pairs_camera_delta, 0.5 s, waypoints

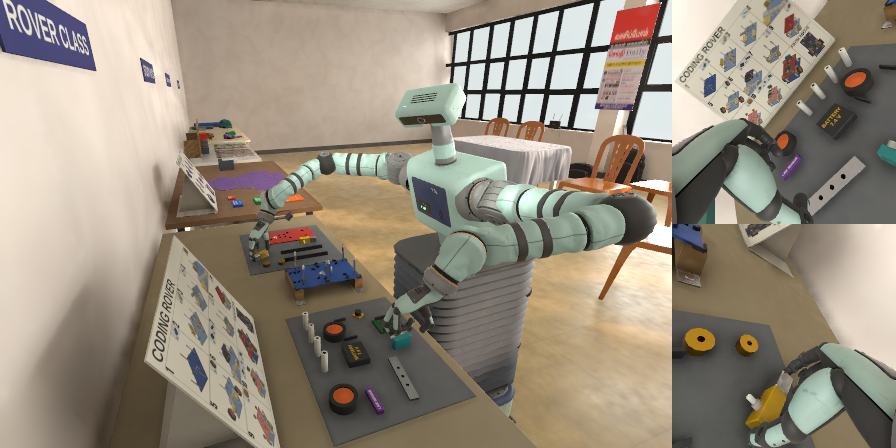R -272 106 1261, 1 94 35, -57 29 -77, 44, tips 13 0 104, 13 78 105, 5 36 62. L 140 218 695, 2 93 36, 97 -10 21, 30, tips 13 -7 94, 14 -63 91, 5 -37 63. Base. Camera 560, -1 -94 -35

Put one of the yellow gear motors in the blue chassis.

R: position x=+1 y=-1 z=+0 grip=-19 thumb thumb_x=+0 thumb_y=+19 thumb_z=-1 index index_x=+0 index_y=-19 index_z=-1 middle middle_x=+0 middle_y=+0 middle_z=-2 | L: position x=-4 y=+69 z=+25 rotation rx=-0.2 ry=-0.3 rz=+0.5 grip=-12 thumb thumb_x=+1 thumb_y=-10 thumb_z=-4 index index_x=+0 index_y=+3 index_z=+0 middle middle_x=+0 middle_y=+1 middle_z=+0 | base forward=+0 left=+0 turn_left=+0.0
